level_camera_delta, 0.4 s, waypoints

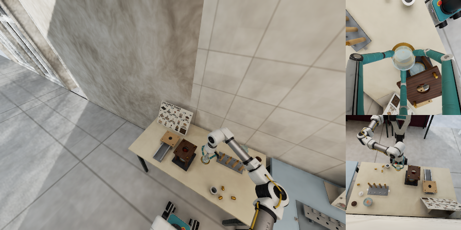R 260 897 398, 0 100 -1, -100 0 6, 50, tips 0 -31 198, 28 16 199, -27 15 199. Base. Camera 1149, 0 71 70, 100 0 0

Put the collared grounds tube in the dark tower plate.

R360461597501500500485t500515496i481486494m519487494 B500500500
